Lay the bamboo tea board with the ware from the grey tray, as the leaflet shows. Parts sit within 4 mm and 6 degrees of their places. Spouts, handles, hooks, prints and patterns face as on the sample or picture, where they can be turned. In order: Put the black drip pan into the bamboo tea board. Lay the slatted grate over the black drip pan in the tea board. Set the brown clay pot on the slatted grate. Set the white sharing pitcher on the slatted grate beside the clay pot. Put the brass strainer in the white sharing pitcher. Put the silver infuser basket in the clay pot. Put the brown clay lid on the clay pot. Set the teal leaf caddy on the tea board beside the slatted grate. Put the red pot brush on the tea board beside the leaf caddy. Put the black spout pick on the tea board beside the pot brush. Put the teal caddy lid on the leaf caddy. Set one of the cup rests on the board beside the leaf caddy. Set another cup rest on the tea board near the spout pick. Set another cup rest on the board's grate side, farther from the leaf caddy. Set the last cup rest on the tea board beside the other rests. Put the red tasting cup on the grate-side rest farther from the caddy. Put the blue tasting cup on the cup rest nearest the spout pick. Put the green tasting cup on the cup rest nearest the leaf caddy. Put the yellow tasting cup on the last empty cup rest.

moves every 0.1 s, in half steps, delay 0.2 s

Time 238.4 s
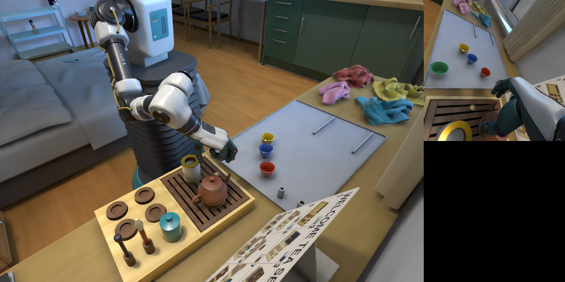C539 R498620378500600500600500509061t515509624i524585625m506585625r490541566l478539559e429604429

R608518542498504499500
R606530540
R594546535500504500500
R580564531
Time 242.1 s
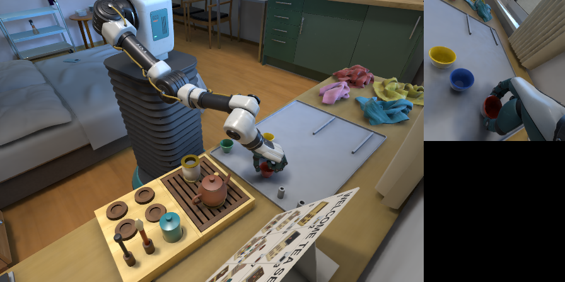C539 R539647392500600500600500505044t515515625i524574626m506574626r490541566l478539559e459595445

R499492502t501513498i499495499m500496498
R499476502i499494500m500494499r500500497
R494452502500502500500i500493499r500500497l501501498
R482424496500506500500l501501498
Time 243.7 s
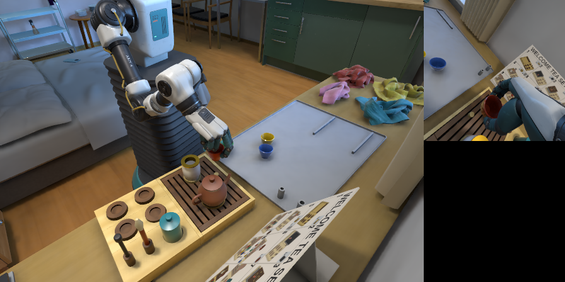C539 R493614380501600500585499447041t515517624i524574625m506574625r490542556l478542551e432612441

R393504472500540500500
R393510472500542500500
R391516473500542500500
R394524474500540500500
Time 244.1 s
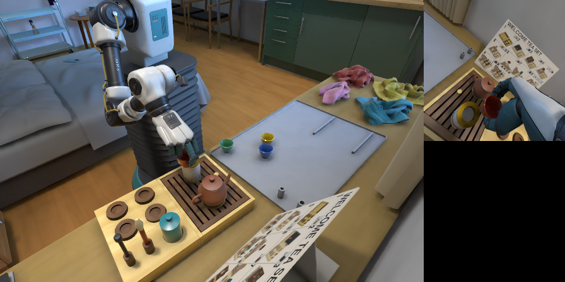C539 R471615373501600500567499425041t515517624i524574625m506574625r490542556l478542551e410614435

R396536474501540502500
R405550475501536502500
R420562480500532500500
R447560487500522500500
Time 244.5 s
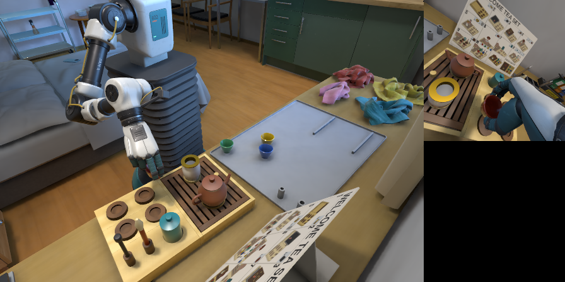C539 R450621368500600500543500410041t515517624i524574625m506574625r490542556l478542551e381607431

R474550495500512500500
R492528500
R499510502
hold
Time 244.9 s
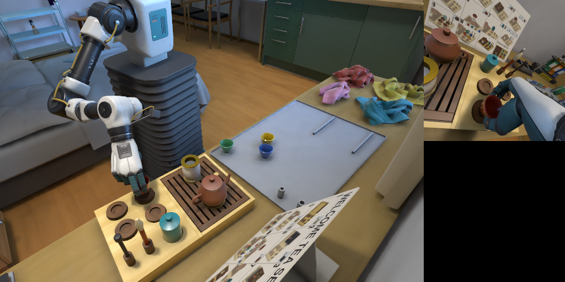C539 R440633365500600500530500405041t515517624i524574625m506574625r490542556l478542551e367602433

hold
hold
R501502502498500499500
R502508501497500497500
R501512502
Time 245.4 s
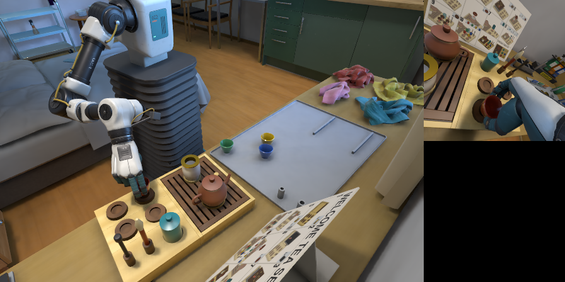C539 R440634365500600500530500405041t515517624i524574625m506574625r490542556l478542551e367603434

R501510502
R501506502
R502504501
hold
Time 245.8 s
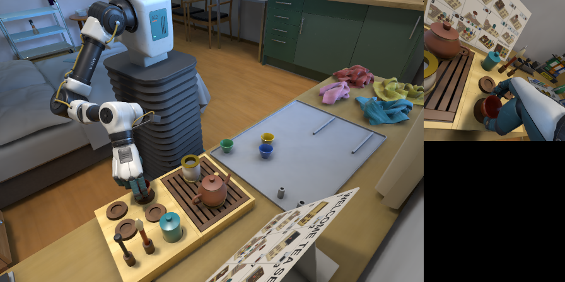C539 R440637365501600499530499405041t515517624i524574625m506574625r490542556l478542551e367604435

R501498502
hold
hold
Rt500506499i500497499m500497499
Rt501500500i500499500m500499500
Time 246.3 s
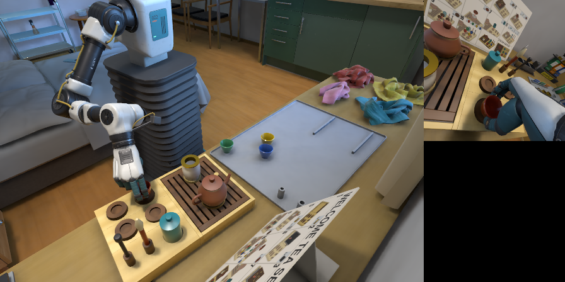C539 R440637365502600499530498405041t515517624i524574625m506574625r490542556l478542551e368605436

Rt500498500i500502500m500502500
Rt500496500i500504500m500505500
Rt500493500i500510500m500511500r500499502l500499501
Ri500508500m500509500r500497503l500498504
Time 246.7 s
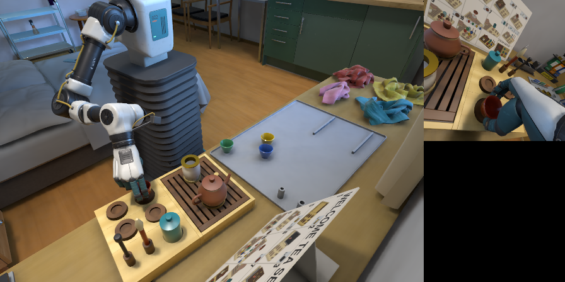C539 R440637365501600499530498405045t516515624i524575625m506575625r490542556l478542551e368605436

Rt500497500m500505500r500499506l500499503
Rl501499505
Rr500499503l501499504
Rr500500502l501499504
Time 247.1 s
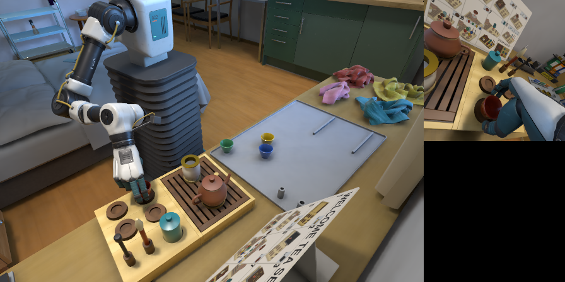C539 R440637365501600499530498405060t516509624i524584625m506584625r490540561l478540555e368605436

R501486502r500500502l500500502
R503470503r500500502l500500502
R517450510499494498500r500500502
R543438522500488500500
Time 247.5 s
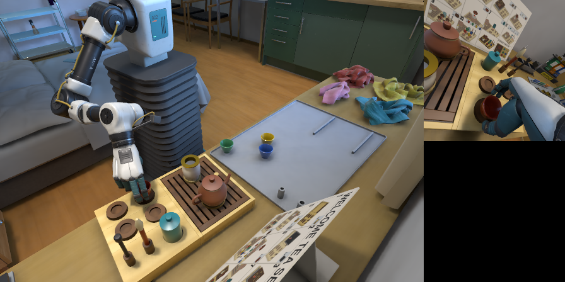C539 R440636365501600499530498405059t515510624i524584625m506584625r490540564l478539559e367605436

R570438531500480500500
R595450539500472500500
R605462537500468500500
R611472535501468502500
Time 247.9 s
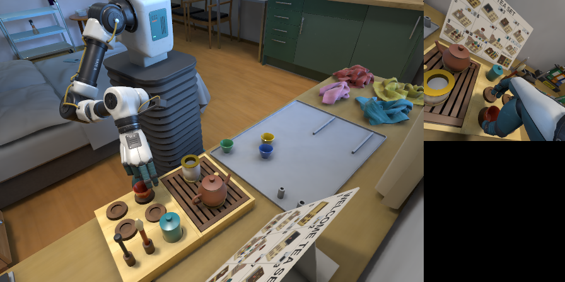C539 R450625369502600499540498408059t515510624i524584625m506584625r490540566l478539560e375607434

R613480528501466502500
R616486523498466501500
R614490516498466501500
R617496511500466500500
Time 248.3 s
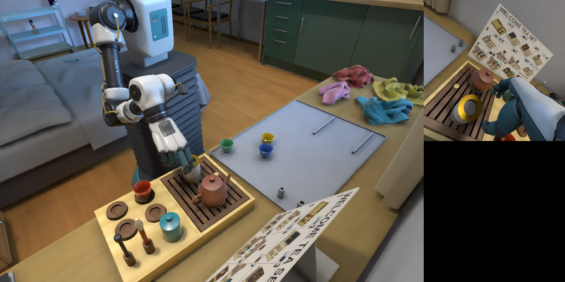C539 R473621375501600500560499420059t515510624i524584625m506584625r490540566l478539560e406617439

R616502502500466500500
R617510496500466500500
R611518489498468501500
R609528484498468499500
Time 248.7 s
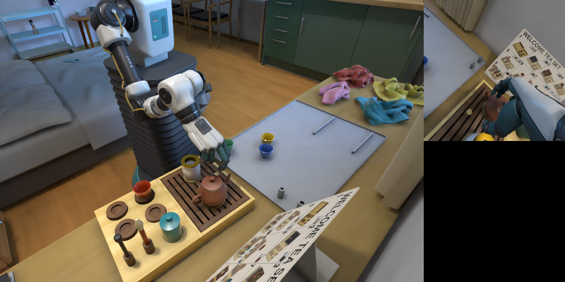C539 R496621376501600500577500437059t515510624i524584625m506584625r490540566l478539560e431614443

R600544480498470499500
R588558479499476498500
R562564484500482500500
R534558489
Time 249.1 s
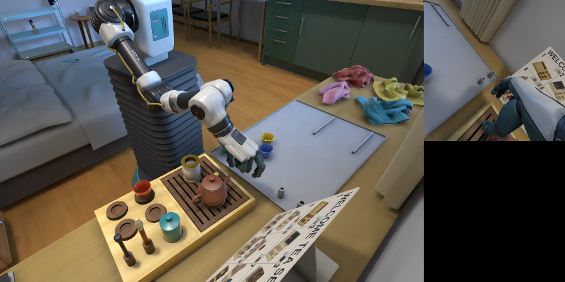C539 R518628373500600500589500455059t515510624i524584625m506584625r490540566l478539560e446604441

R511540495498496499500
R500518500
hold
R498498501
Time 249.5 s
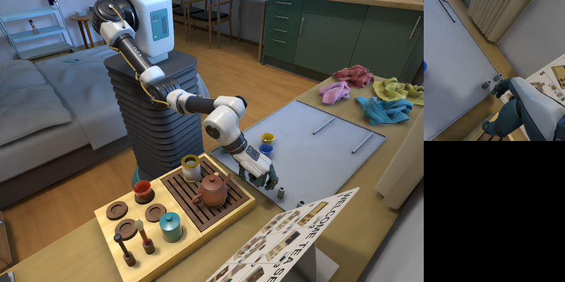C539 R525639371500600500592500462059t515510624i524584625m506584625r490540566l478539560e452598439

R498498501
B499501501
B492505510
B479513525
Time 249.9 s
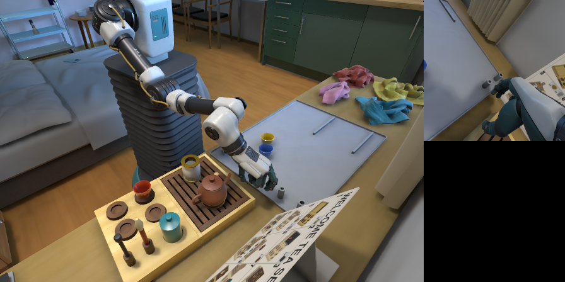C539 R525639370500600500592500461059t515510624i524584625m506584625r490540566l478539560e451598439

B466521540
B459525548
B459525549
B465521541
